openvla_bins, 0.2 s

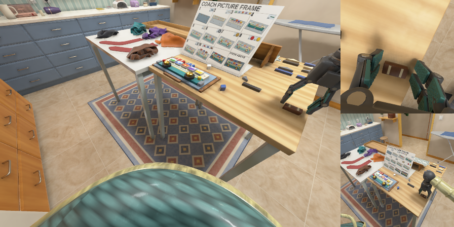R 474 -41 419, -1 67 74, 70 53 -48, 67. Base. Camera 1135, 0 -67 -74

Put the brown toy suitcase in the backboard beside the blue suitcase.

128 131 132 128 129 127 61 128 128 128
